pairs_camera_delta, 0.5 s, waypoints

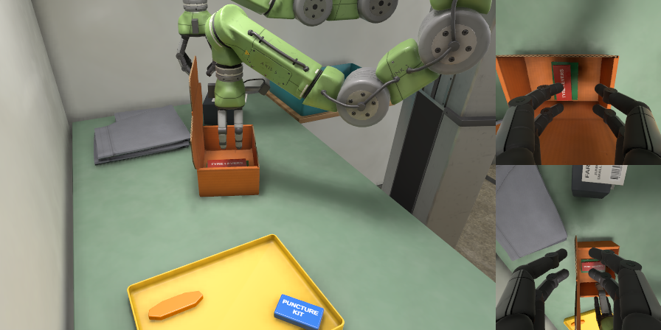R -128 -259 965, 1 84 54, 100 -3 3, 31, tips 18 -24 146, 18 24 147, -18 24 147, -18 -24 147. L -41 -69 872, 0 84 55, 3 54 -84, 47, tips 18 32 146, 18 -31 146, -18 -31 147, -18 32 146. Base. Camera 540, 0 -84 -54

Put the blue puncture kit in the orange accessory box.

R: position x=+0 y=+0 z=-1 rotation rx=+0.1 ry=+0.0 rz=+0.0 grip=+1 thumb thumb_x=+0 thumb_y=+0 thumb_z=+0 index index_x=+0 index_y=+0 index_z=+0 middle middle_x=+0 middle_y=+0 middle_z=+0 ring ring_x=+0 ring_y=+0 ring_z=+0 | L: position x=+31 y=+108 z=-167 rotation rx=-0.2 ry=+5.7 rz=+3.5 grip=+6 thumb thumb_x=+0 thumb_y=+2 thumb_z=+0 index index_x=+0 index_y=-3 index_z=+0 middle middle_x=+0 middle_y=-3 middle_z=+1 ring ring_x=+0 ring_y=+3 ring_z=+0
